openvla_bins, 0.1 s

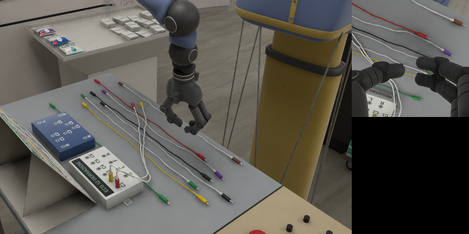R 27 30 1230, 3 77 63, 86 31 -41, 16, tips 0 -20 159, 15 18 160, -15 19 159. Base. Camera 836, 3 -84 -54

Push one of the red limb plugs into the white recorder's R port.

134 130 133 126 102 112 27 128 128 128 128 128 128 128 128 128 128 128 128
